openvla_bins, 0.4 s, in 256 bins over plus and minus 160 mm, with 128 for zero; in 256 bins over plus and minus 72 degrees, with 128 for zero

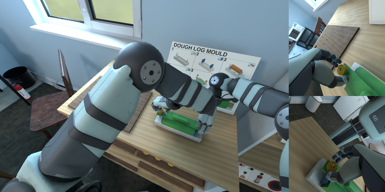R 251 134 553, 0 68 74, -44 66 -61, 33, tips 13 17 104, 20 62 106, 5 62 105, -8 34 55. L 78 69 608, 1 67 74, 81 43 -40, 33, tips 13 -16 104, 20 -62 105, 5 -63 105, -8 -34 55. Base. Head 24 47. Camera 1400, 0 -68 -73

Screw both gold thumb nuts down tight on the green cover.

128 128 128 128 117 115 105 128 128 128 128 128 128 128 128 128 128 128 128 128 128 127 128 116 115 104 128 128 128 128 128 128 128 128 128 128 128 128 128 128 128 128 128
